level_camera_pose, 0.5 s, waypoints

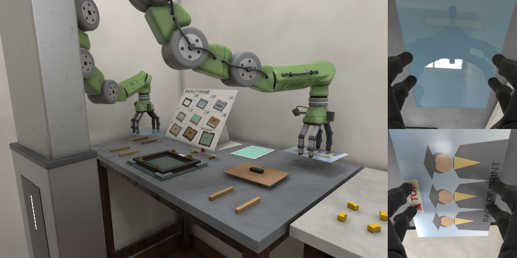R 415 247 844, 0 100 0, 79 0 62, 104, tips 18 -60 147, 18 60 147, -18 60 147, -18 -61 147. L -257 247 1290, 0 100 0, 73 0 68, 104, tips 18 60 147, 18 -60 146, -18 -60 146, -18 62 146. Base. Camera 1167, 0 19 98, 100 2 0
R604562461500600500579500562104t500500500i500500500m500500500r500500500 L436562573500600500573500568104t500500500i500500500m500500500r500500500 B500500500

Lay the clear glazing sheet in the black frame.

R604562461500600500579500562089t500533499i500450496m500450496r500551496 L451561532500600500574500567090t500467499i500552494m500552494r500446495
